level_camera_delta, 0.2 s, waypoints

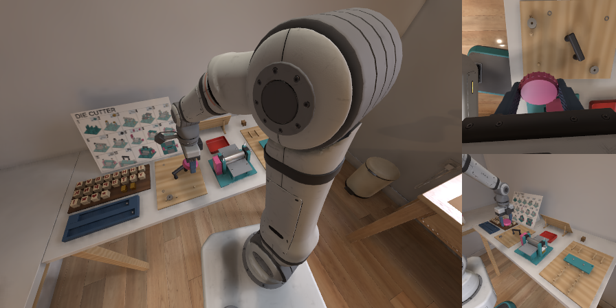R -158 479 370, -13 99 -6, -42 0 91, 56. Base. Camera 657, 0 75 66, 100 0 0

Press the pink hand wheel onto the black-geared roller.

R578493545486501529490 B500500500
